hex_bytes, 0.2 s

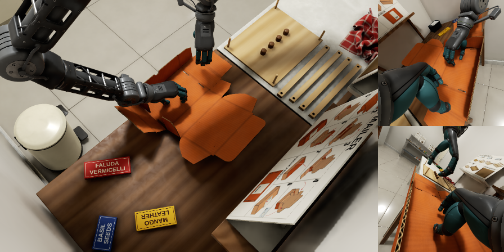R -3 1054 613, 32 94 8, 87 -33 36, 37, tips 15 23 124, 21 74 126, 4 75 125, -13 75 121. L 84 974 757, -4 99 9, -11 -10 99, 52, tips 15 -12 125, 21 -78 125, 4 -79 125, -12 -79 122. Base. Camera 1079, 5 90 43, 100 -5 0

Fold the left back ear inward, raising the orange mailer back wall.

8008008008008008008DB7F47E980080080080080080080080080080075C7B67F69047DE982AD380F7297E08008917E48008467F1800800800800800800
